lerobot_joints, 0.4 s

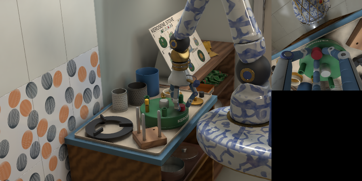R joints 4 12 -8 140 3 27 -49, 345 -62 882, 1 -1 -100, 83 55 0, 34, tips 0 -26 145, 22 12 146, -21 12 146. Torso joints 521. Base. Camera -292 1380 1610, 46 -80 -39, -88 -48 -6
{"j1.pos": 4.0, "j2.pos": 12.5, "j3.pos": -8.4, "j4.pos": 140.0, "j5.pos": 3.3, "j6.pos": 27.3, "j7.pos": -48.8, "grip.pos": 24, "thumb_x.pos": 0.0, "thumb_y.pos": -26.0, "thumb_z.pos": 145.4, "index_x.pos": 22.1, "index_y.pos": 12.4, "index_z.pos": 145.9, "middle_x.pos": -21.2, "middle_y.pos": 11.7, "middle_z.pos": 145.6, "t1.pos": 521.3, "forward.pos": 0.0, "left.pos": 0.0, "turn_left.pos": 0.0}

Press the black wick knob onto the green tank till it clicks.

{"j1.pos": 3.9, "j2.pos": 11.3, "j3.pos": -8.6, "j4.pos": 139.7, "j5.pos": 2.9, "j6.pos": 28.7, "j7.pos": -48.5, "grip.pos": 30, "thumb_x.pos": 0.0, "thumb_y.pos": -29.8, "thumb_z.pos": 146.1, "index_x.pos": 25.0, "index_y.pos": 14.1, "index_z.pos": 145.9, "middle_x.pos": -24.5, "middle_y.pos": 14.2, "middle_z.pos": 145.6, "t1.pos": 521.4, "forward.pos": -0.1, "left.pos": 0.0, "turn_left.pos": 0.0}
